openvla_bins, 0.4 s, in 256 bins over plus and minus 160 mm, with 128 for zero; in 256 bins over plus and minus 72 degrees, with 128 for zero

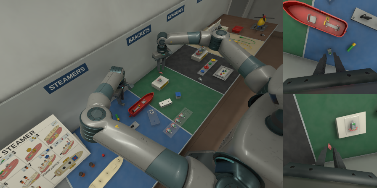R 156 -202 1124, 7 62 78, -90 37 -22, 26. L -139 44 948, -4 59 80, -28 77 -58, 29. Base. Camera 786, -11 -64 -76

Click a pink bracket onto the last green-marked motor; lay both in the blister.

128 125 123 132 169 175 88 119 126 128 124 135 122 35 128 128 128
